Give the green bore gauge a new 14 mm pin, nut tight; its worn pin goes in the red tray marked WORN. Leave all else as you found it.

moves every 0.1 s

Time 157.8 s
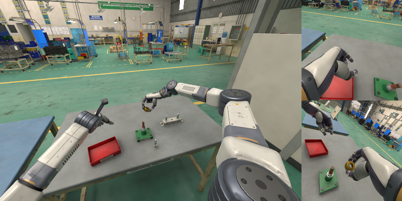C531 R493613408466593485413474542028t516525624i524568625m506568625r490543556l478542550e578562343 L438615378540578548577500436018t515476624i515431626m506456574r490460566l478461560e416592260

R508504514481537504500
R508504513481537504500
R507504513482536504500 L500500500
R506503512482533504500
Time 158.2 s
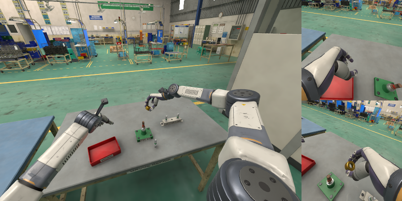C531 R495615413452586483446487583028t516525624i524568625m506568625r490543556l478542550e583560340 L438615378540578548577500436018t515476624i515431626m506456574r490460566l478461560e416592260

R505502509486526503500
R504502507490519502500
R502501504495511501500
hold
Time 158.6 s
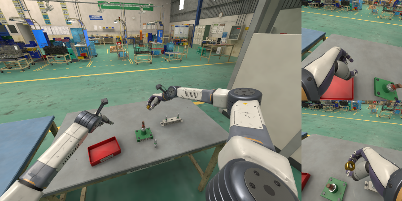C531 R497616416445582485472499596028t516525624i524568625m506568625r490543556l478542551e584559340 L438615378540578548577500436018t515476624i515431626m506456574r490460566l478461560e416592260

Re498496500
hold
hold
hold
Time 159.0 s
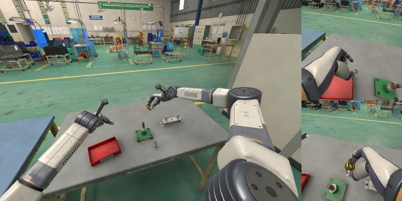C531 R497616416445582485473500596028t516525624i524568625m506568625r490543556l478542550e583558340 L438615378540578548577500436018t515476624i515431626m506456574r490460566l478461560e416593260

B500500495
B500500482
B500500464
B500500449
